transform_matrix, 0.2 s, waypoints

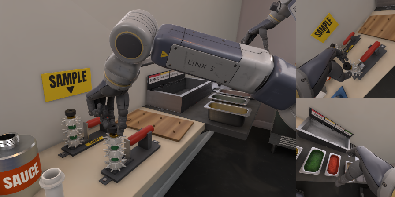R 485 -93 1098, 0 0 -100, 100 0 0, 96, tips 15 -12 123, 21 106 124, 4 106 125, -13 107 122, -28 104 102. L 436 678 931, 0 0 -100, -100 -1 0, 38, tips 15 -20 124, 24 -73 125, 6 -73 126, -10 -41 64, -22 -40 57. Base. Camera 60 867 1133, 75 -58 -30, -61 -79 2
right matrix: 0.000 1.000 -0.003 0.485 1.000 0.000 -0.002 -0.093 -0.002 -0.003 -1.000 1.098; gripper: 0.096; thumb: 0.015 -0.012 0.123; index: 0.021 0.106 0.124; middle: 0.004 0.106 0.125; ring: -0.013 0.107 0.122; little: -0.028 0.104 0.102
left matrix: 0.013 -1.000 -0.002 0.436 -1.000 -0.013 -0.001 0.678 0.001 0.002 -1.000 0.931; gripper: 0.038; thumb: 0.015 -0.020 0.124; index: 0.024 -0.073 0.125; middle: 0.006 -0.073 0.126; ring: -0.010 -0.041 0.064; little: -0.022 -0.040 0.057
base: 0.000 0.000 0.000

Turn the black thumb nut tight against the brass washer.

right matrix: 0.000 1.000 -0.001 0.484 1.000 0.000 -0.001 -0.094 -0.001 -0.001 -1.000 1.098
left matrix: 0.662 -0.749 -0.005 0.436 -0.749 -0.662 -0.004 0.678 0.000 0.007 -1.000 0.931; thumb: 0.015 -0.021 0.124; ring: -0.010 -0.040 0.066; little: -0.021 -0.039 0.060
